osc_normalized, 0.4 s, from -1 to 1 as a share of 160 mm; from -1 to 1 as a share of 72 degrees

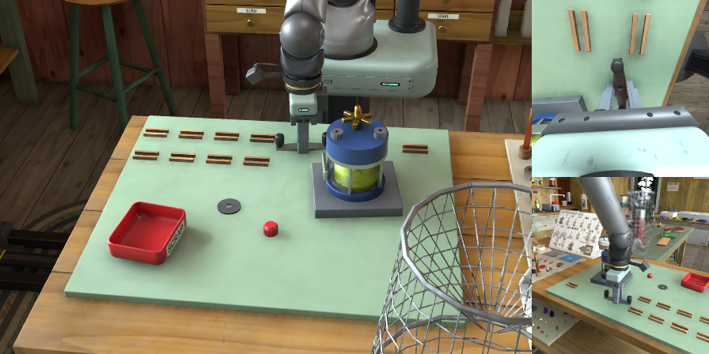R 459 -47 27, 1 0 -100, -99 -14 -1, 22. Base. Camera 1685 81 855, -79 -13 -59, -14 99 -3

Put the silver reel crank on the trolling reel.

[0.007, 0.007, 0.212, 0.000, 0.001, -0.002, 0.71, 0.000, 0.000, 0.000]
